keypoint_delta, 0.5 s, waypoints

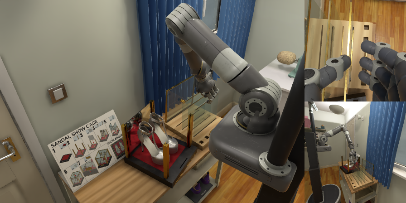R 309 799 1176, 34 89 31, 70 -2 -71, 14, tips 0 -19 176, 30 18 178, 0 18 178, -30 18 178. Base. Camera 1814, -2 57 82, 100 4 0

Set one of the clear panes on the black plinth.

R488510504502493513508494506t500500500i500500500m500500500r500499500 B500500500
